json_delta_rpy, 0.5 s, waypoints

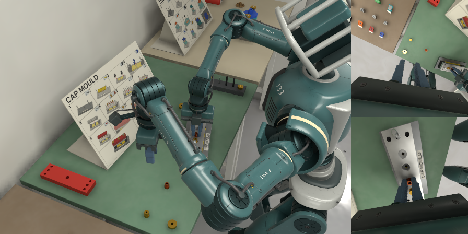R 374 43 78, 0 0 -100, -97 -25 0, 11. L 380 380 302, 0 0 -100, 25 -97 0, 25. Base. Camera 61 967 1046, 29 -68 -68, -92 -40 1

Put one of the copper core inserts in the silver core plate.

{"right": {"position": {"x": 0.0, "y": 0.0, "z": -1.0}, "grip": 0.22}, "left": {"position": {"x": 0.0, "y": 0.0, "z": -0.1}}, "base": {"forward": -0.2, "left": -0.1, "turn_left": 0.0}}
